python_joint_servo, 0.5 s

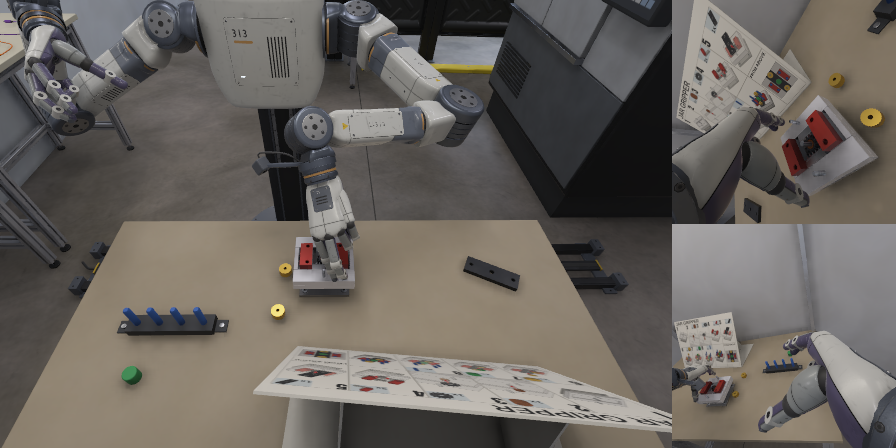R joints 28 55 19 139 -100 87 -101, 426 -239 318, 26 74 -62, 96 -27 8, 96, tips 15 -12 123, 24 105 124, 6 106 125, -10 40 67, -22 39 60. L joints 75 36 -75 108 38 -99 56, 580 170 93, 0 34 -94, -100 1 0, 96, tips 15 12 123, 24 -106 124, 6 -106 125, -10 -41 66, -22 -39 59. Torso joints 626. Camera 980 152 607, -67 2 -74, 2 100 1
right.servo_j([0.492, 0.962, 0.340, 2.419, -1.746, 1.526, -1.769])
right.gripper.move(0.096)
right.move_thumb(0.015, -0.012, 0.123)
right.move_index(0.024, 0.105, 0.124)
right.move_middle(0.006, 0.106, 0.125)
right.move_ring(-0.010, 0.040, 0.067)
right.move_little(-0.022, 0.039, 0.060)
left.servo_j([1.301, 0.627, -1.312, 1.888, 0.662, -1.730, 0.969])
left.gripper.move(0.096)
left.move_thumb(0.015, 0.012, 0.123)
left.move_index(0.024, -0.106, 0.124)
left.move_middle(0.006, -0.106, 0.125)
left.move_ring(-0.010, -0.041, 0.066)
left.move_little(-0.022, -0.039, 0.059)
torso.move(0.626)

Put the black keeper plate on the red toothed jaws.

right.servo_j([0.495, 0.963, 0.337, 2.420, -1.747, 1.526, -1.766])
right.move_index(0.023, 0.106, 0.124)
right.move_ring(-0.010, 0.040, 0.066)
right.move_little(-0.021, 0.039, 0.059)
left.servo_j([1.290, 0.788, -1.242, 1.933, 0.744, -1.596, 0.838])
left.gripper.move(0.073)
left.move_thumb(0.015, -0.003, 0.124)
left.move_index(0.024, -0.089, 0.126)
left.move_middle(0.006, -0.088, 0.125)
left.move_little(-0.021, -0.039, 0.059)
